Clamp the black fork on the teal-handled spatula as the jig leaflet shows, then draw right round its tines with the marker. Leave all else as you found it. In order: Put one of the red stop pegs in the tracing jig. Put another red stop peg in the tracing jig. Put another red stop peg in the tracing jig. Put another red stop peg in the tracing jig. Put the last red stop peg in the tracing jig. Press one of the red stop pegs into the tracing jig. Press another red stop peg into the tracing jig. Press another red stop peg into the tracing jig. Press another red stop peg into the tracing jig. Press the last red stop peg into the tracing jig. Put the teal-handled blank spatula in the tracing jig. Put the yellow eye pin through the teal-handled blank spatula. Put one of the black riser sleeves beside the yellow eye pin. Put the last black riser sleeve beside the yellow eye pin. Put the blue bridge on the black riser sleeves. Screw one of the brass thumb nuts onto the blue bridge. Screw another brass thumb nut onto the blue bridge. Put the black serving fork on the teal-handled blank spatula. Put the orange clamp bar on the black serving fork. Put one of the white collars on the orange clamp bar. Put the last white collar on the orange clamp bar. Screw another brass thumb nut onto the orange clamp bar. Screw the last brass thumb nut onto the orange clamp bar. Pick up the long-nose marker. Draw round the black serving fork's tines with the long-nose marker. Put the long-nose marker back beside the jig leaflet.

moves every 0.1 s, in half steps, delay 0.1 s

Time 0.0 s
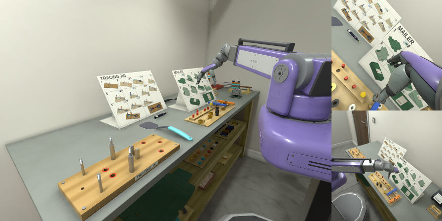C519 R568542514500600500412500547093t515490622i521603619m504605623r487605619l472601598e597495480

hold
R500494500
R500482500e502482499
R500466500e500466500
R499454498e500456500
R499446498e500448500
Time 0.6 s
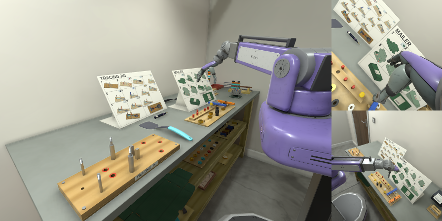C519 R568537514500600500412500547093t515490622i521603619m504605623r487605619l472601598e597491480

R501446497e500450500
R502456499e500458500
R500466500e500466500
R500466500e500466500
R499466498e500466500
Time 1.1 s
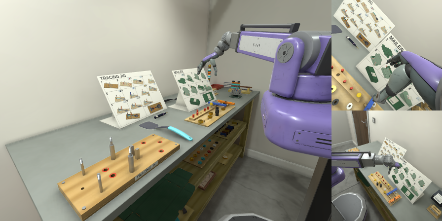C519 R568525514500600500412500547093t515490622i521603619m504605623r487605619l472602598e597479480

R499464498e500464500
R500466500e502464499
R500478500
hold
hold
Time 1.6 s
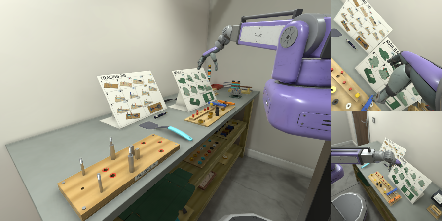C519 R568518514500600500412500547093t515490622i521603619m504605623r487605619l472602598e597471480

hold
hold
B499499500
B491495500
B478489500
B465482501
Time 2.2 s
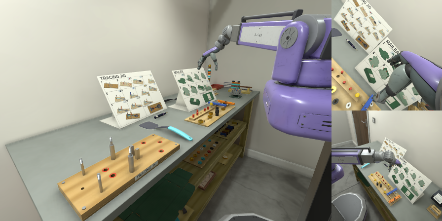C519 R569518514500600500412500547093t515490622i521603619m504605623r487605619l472602598e598471480

B460479501
B465482501
B478489500
hold
hold
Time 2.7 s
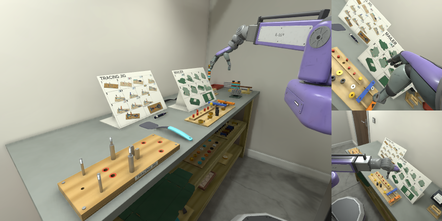C519 R590517514500600500412500547093t515490622i521603619m504605623r487605619l472602598e617471480

hold
hold
hold
hold
hold
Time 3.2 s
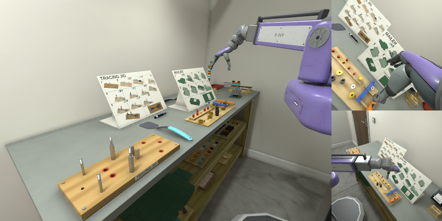C519 R588517514500600500412500547093t515490622i521603619m504605623r487605619l472602598e617471480

hold
Ri498500500m500490501r500496501
Ri497500500m500468497r500473503l501488505
Ri495500500m501444480r501445490l504462505
Rm502448469r503438468l508441489
Rm502467473r504455457l508446470
Ri499500500r502480472l507470472
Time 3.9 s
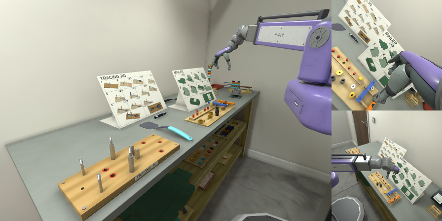C519 R588517514500600500412500547073t515490622i517603619m505552607r488552611l474564604e617471480

Rm501494492r501495489l504489480
Rm500496493r500499497
R496502495500498500500t500503500i500498501r501499495l502499495
R486510489500494500500t500506500i500495502m500499497
R470520476500486500500t500509500i500492502r500499497
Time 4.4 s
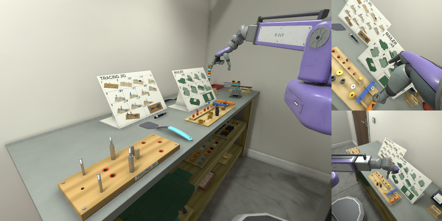C519 R588518514500600500411500546064t515491622i516603619m506537588r491532581l482532572e617471479

R448534462500474500500t500511500i500490503
R432546449500464500500t500511500i499491502
R422554443500456500500t500511500i499493502
R419556440500450500500t500510500i500492501
R419556440498446501500t500508500i500491501
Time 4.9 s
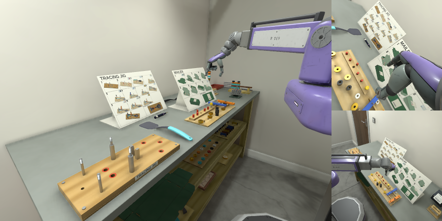C519 R574528503501600500402500522043t515506622i515590622m506536587r491531579l482533571e606479476

R421560441498440501500t500506500i500490501
R428568446499436503500t500505500i500489500
R439576457499432503500t500504500i500489500
R459586472500430500500t500505500
R478590486500430500500t500506500i500494500
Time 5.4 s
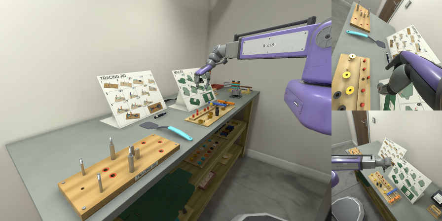C519 R554546489500600500406500466025t515516622i515575623m506536587r491531579l482533571e587494478

R490584493498436501500t500507500i500494500
R497568497498448501500t500507500
R499546498500470500500t500504500
R502528499500488500500t500505500
R502512499t500503499i500496500r500500499
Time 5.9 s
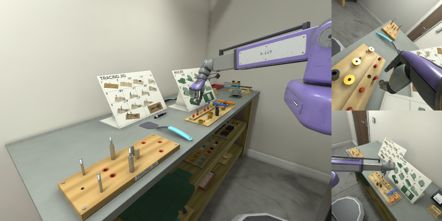C519 R550566487500600500434500425012t515525622i515566623m506536587r491531579l482533571e576511487

Rt501511497i502488498m500499497r500499496l501499498
Rt500502500i500501500m500500501r500500499l501500500
Rm500500501l500500501
hold
hold
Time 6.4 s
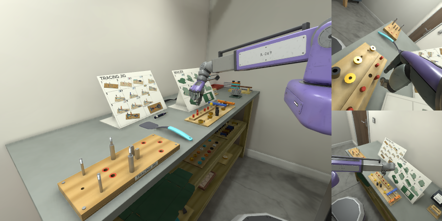C519 R551567487500600500435500424004t516531622i516564622m506536587r491531578l482532570e576512488

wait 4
R502498499
hold
hold
R499512498
R496528495
R496536495
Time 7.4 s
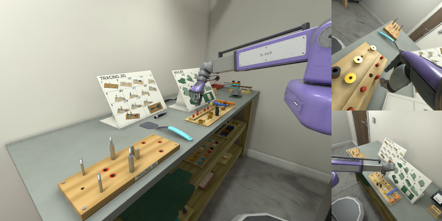C519 R551569486500600500435500424007t515530622i515566623m506536587r491532578l482532571e576513488

R499534498t500502500i500498500
R501532497t500506500i501495499
R500526500
R500516500t500505500i500497500
Rt499504500i499502501
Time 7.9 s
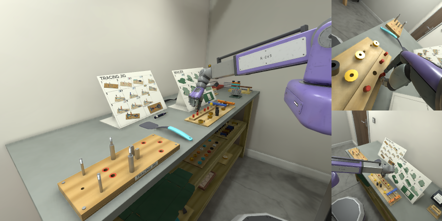C519 R550578486500600500435500424000t515535622i516562622m506536587r491532578l482532571e575521488

Rt499504500
Rt500504500i500499500
Rt500505500i500496499
Ri501495499
Rt500503498i500498499m500500499l501500500
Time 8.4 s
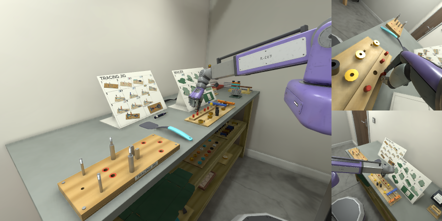C519 R550578486500600500435500424000t515538623i516562622m506537587r491532578l482532571e575522488

Rt501508496i501495499m500498496r500499496l501500497
R501496497l502499496
R501484497t501506497m500498496r500499496
R499472498t501505498m500498496r500499496l501499496
R496456495m500498496r500499496
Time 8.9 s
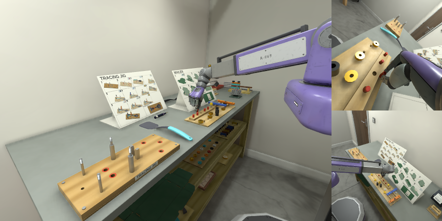C519 R550576486500600500435500424000t515539621i516562622m506535584r491531575l483531567e575520487

R489446485m500498496r500499496l501500497
R473446459m501499496r500499496l501500498
R454454435m501499496r500499496l501500498
R441468417
R432480405m500499496r500500497
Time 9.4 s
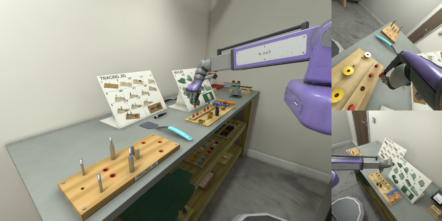C519 R542564476500600500435500424000t515539621i516562622m507534579r492529570l483531562e571510480

R429488400
R429492400
R431496399
R431498399
R430498397
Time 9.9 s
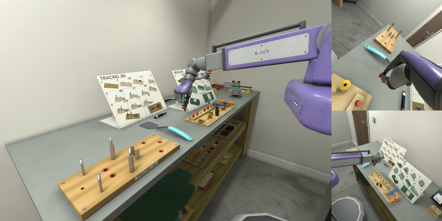C519 R524562449501600500435501424000t515539621i516562622m507533576r492529569l483531561e556507456

R429496398
R432496401
R431498399
R431498399
R432496401
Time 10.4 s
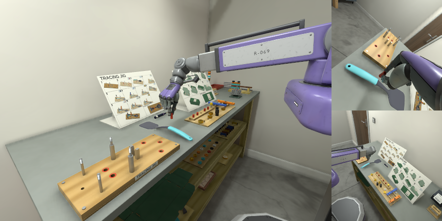C519 R505561422501600500435501424000t515539621i516562622m507533576r492529569l483531561e541506433

R429496398
R429496400
R428496403
R428498403
R427498403
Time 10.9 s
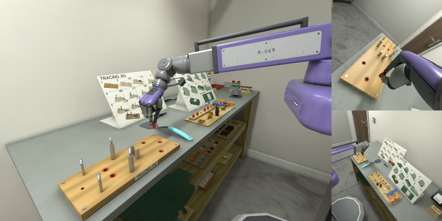C519 R485560395501600501435501424000t515539621i516562622m507533576r492529569l483530561e525506412

R424498402
R424498407
R424500407
R420508409
R422516412
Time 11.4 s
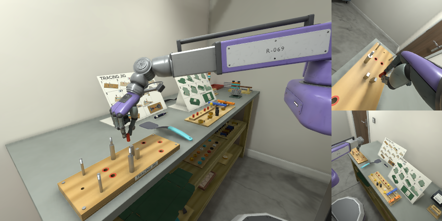C519 R465560369501600501435501424000t515539621i516562622m507533576r492529569l483530561e506506391

R433534427
R448550447
R470550472
R490538491
R500522500
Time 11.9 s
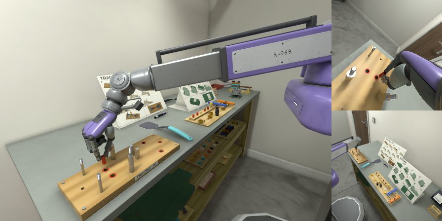C519 R451571355501600500435501424000t515539621i516562622m507533576r492529569l483531561e491514377

hold
R503500501
hold
hold
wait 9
R503502503498500495500
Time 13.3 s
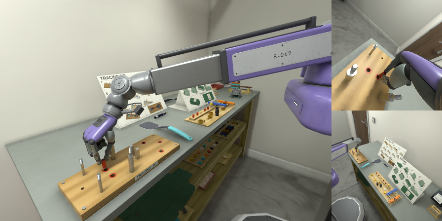C519 R451573355500600500435500424000t515539621i516562622m507533576r492529569l483530561e491517377

R503508503496500491500
R503510501
R503508501499500498500
R503506501
R501504502
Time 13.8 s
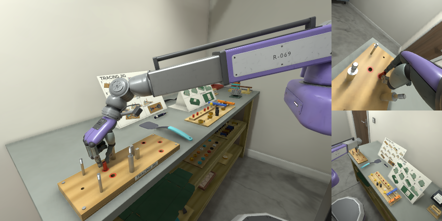C519 R451575355504600498435502424000t515539621i516562622m507533576r492529569l483531561e489519378

R501502502
R503502501
hold
hold
hold
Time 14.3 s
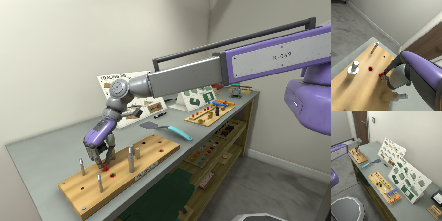C519 R451576355504600498435501424000t515539621i516562622m507533576r492529569l483530561e489520378

R501502502t501508498i501490498m500500499r500500497
R503506501t501511496i502487497m500500497l501500499
R503510501t501512496m500500496r500500496l501500498
R503510501t501510497i501492498m500499496r500500496l501500498
Rt501509497i500494498
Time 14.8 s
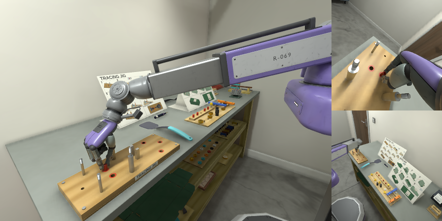C519 R451578355504600498435501424000t515539622i517559622m507533573r492529567l483530559e489521378

Rt502510496i501493498r500500497l500501499
Rt502512496i501491498m500500499
Rt502510497i501492498
Rt502506498i501495499m500501500l501500501
Rm500500502r499500500l501500502
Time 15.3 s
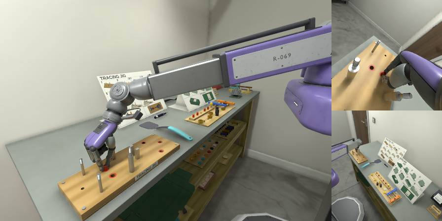C519 R451579355504600498435502424000t515539622i516560622m507532571r492529564l483531557e489522378

Rt501505498i500496499m500500503r499500501l501500503
Ri500497499m500500504r499501502l501500504
Rt501504499i500498500l500500502
Rt500501500i500499500m500500499r500500499l500500499
Rt500499500i501500500
R500496500i500501500m500500498
Rt500499500
R503496501i499501500r500500499
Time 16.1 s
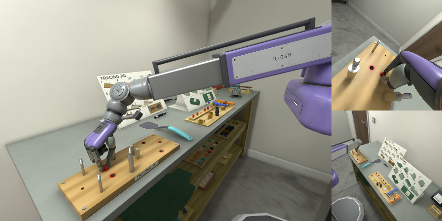C519 R451579355504600498435502424000t515537623i516561622m507533573r492529566l482531558e488522378

Rt500497500i499503501
Rt500492500i499506501m500501503r500500503l500500503
Rm500500506r500499505l500501505
Ri500503500m500501505r500499506l500501508
Rt500498499i500499500m500500507r500500505l500500504
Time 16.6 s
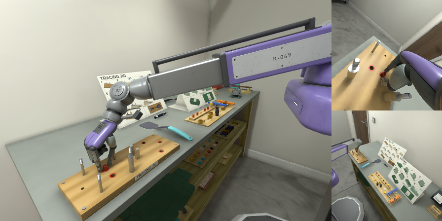C519 R451578355504600498435502424004t515531623i515566623m507533575r492529568l482531560e489522378

R503496501i500499500m500500506l500500506
R503484501m500501506r500501503l500500505
R503468501500502500500
R508446508500508500500m499503504r499501502l500501502
R516434517500514500500l500501502
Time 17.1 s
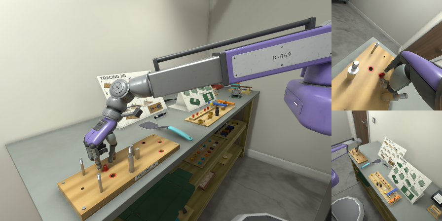C519 R451575355504600498435502424006t515529622i515566623m507534584r492529575l482531568e489519378

R536438541501518502500r499501501
R554452563501520502500r500501501
R570472583501522502500r500501501
R576488598501522502500
R577498604503522501500
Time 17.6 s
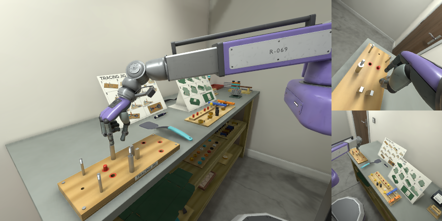C519 R462562367503600498423501436008t515529622i515566623m506536587r491531578l481532570e504508386

R575502605503522501500
R573502605503520501500
R570500609503518501500
R568498610502518499500
R568496610502516499500
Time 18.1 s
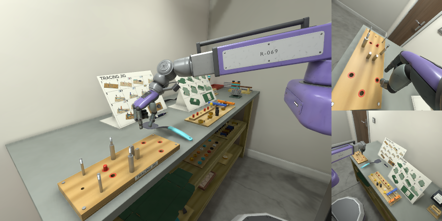C519 R481562396501600499412500452008t515529622i515566623m506536587r491531578l481532570e527507405

R570492609503514501500
R569490607502512499500
R570488609502510499500
R571484606502508499500
R574480603502506499500
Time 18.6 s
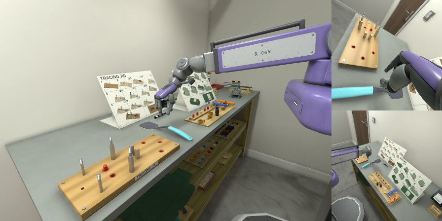C519 R500560424500600499407499464008t515529622i515566623m506536587r491531578l481532570e545505425

R576476602
R580470596
R585466594
R591470587
R591482578
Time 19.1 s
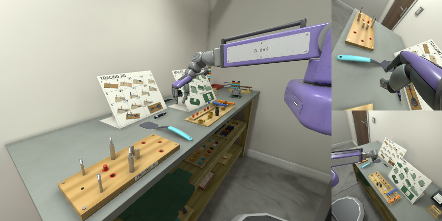C519 R521553450499600499406499467008t515529622i515566623m506536587r491531578l481532570e563500445

R580508561
R563538544
R539568524
R521582513
R510568507
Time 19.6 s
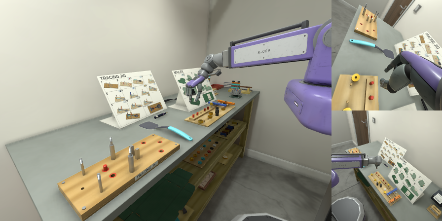C519 R540559464499600499406499467008t515529622i515566623m506536587r491531578l481532570e577504456

R503542503
R502520499
R501506497
hold
R500500500
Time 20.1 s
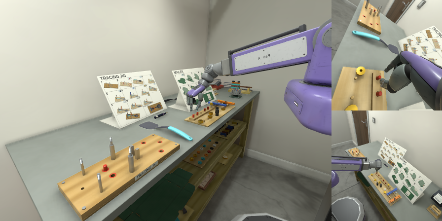C519 R541570465500600500406500467008t515529622i515566623m506536587r491531578l481532570e578513457

hold
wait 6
R500510500
R499520503
R499526503
R501528502t500501500i500498500
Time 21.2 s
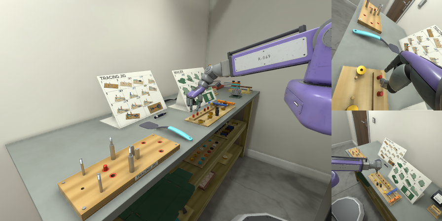C519 R541572465500600500406500467008t515529622i515566623m506536587r491531578l481532570e578515457

R502526499t501504500i501495499
R500522500
Rt500504500
Rt500504500i500502500
R502500499i499504501
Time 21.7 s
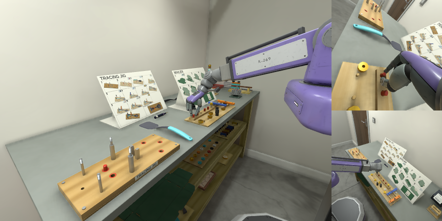C519 R540578466500600500406500467001t515533622i516561622m506536587r491531578l481532570e577520458

R502500499t500504500i499504501
Rt500504500
Rt500504500i500498500
Rt500504500i501496499
Rt500503500i501495499
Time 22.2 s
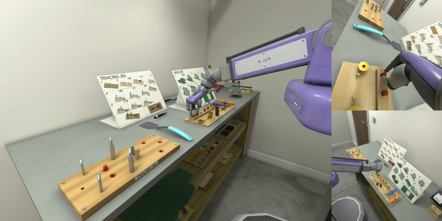C519 R541578465500600500406500467000t515538622i515565623m506536587r491531578l481532570e577520458

Rt500499500i500502500
Rt500504498i500498500m500499498r500500498l501500499
Rm501498496r500499496l502500497
Rm501498496r500499496l502499496
Rt500504498i500496499m500498496r500499496l502499496
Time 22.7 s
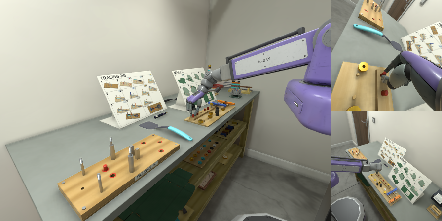C519 R541578465500600500406500467000t515539621i516563622m506536586r491531576l482532569e577520458

Rt500505498i500495499m500498496r500499496l501499496
Rm500498496r500499496
R500496500m500498496r500499496l501500498
R500484500t500506499m500499496r500500496l501500498
R500470500m500499496
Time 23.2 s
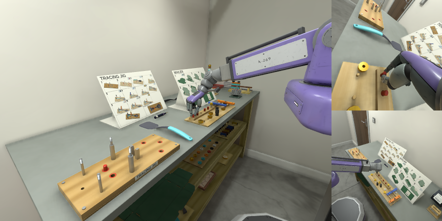C519 R541578466500600500406500467000t515539621i516562622m506534581r492529571l483531563e577520458

R498452495500498500500r500500497
R490438487500494500500i501495499m501499496
R469438465500492500500
R448446442500488500500
R432462421500486500500
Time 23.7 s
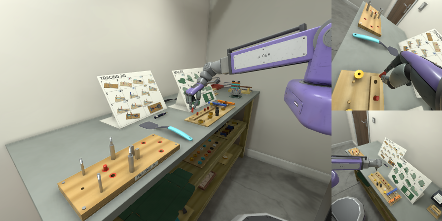C519 R537565462500600500407500463000t515540622i516562622m507533577r492529569l483531561e575510455

R424480407500484500500
R423494401498480501500
R423498396499478503500
R427500395499478503500
R432500395498476501500
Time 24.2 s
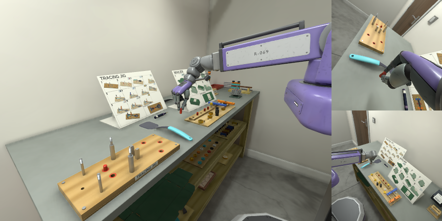C519 R517560438501600501414501448000t515540622i516562622m507533576r492529569l483531561e557505438

R433500392498474501500
R435500393498474501500
R434500391498472501500
R434500391499472503500
R436498390499472503500
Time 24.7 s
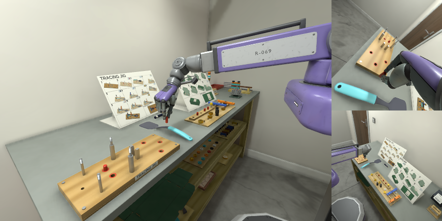C519 R499560409501600501429502430000t515540622i516562622m507533576r492529569l483531561e537505419

R436498390496470502500
R434498391496470502500
R433498392498470501500
R431498393498470501500
R430502396498472501500
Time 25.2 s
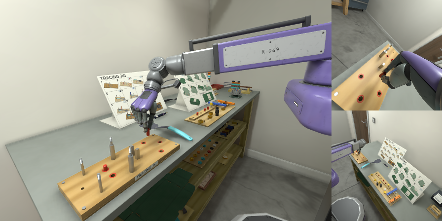C519 R481560379501600501451501413000t515540622i516562622m507533576r492529569l483531561e515505399

R429508398498472501500
R429516400498472501500
R438534414498474501500
R452550436498478501500
R472552466496486502500
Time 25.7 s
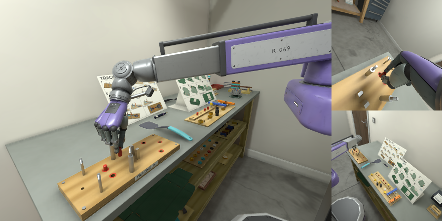C519 R462564353501600501475502403000t515540622i516562622m507533576r492529569l483531561e490509379

R490542487499492503500
R499524498
hold
R502498504498500501500
hold
